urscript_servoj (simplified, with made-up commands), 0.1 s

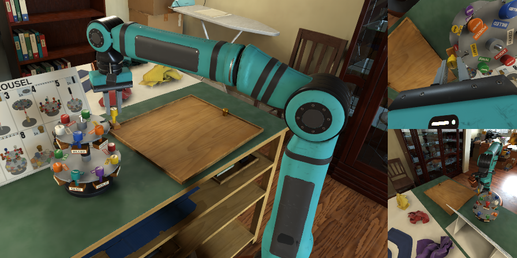R joints -23 -2 92 0 90 36, 586 221 1058, 0 0 -100, 22 98 0, 22. Camera -179 600 1523, 62 -58 -53, -65 -76 7
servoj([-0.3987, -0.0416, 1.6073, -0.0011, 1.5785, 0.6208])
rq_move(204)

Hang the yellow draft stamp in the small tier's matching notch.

servoj([-0.4219, -0.0303, 1.6070, -0.0010, 1.5679, 0.6438])
rq_move(254)
